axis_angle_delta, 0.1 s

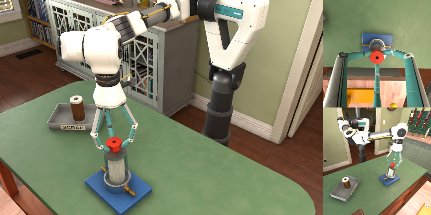R 646 36 193, 0 0 -100, 43 90 0, 38, tips 0 -25 199, 22 13 199, -22 13 199. Camera 1010 551 744, -61 -56 -56, -69 73 2

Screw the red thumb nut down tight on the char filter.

position: -0.1 -0.1 0.0; rotation: -0.08 0.06 -0.99 1.1; gripper: 2.4; thumb: 0.0 0.9 -0.2; index: -1.3 -0.8 -0.4; middle: 1.3 -0.9 -0.4
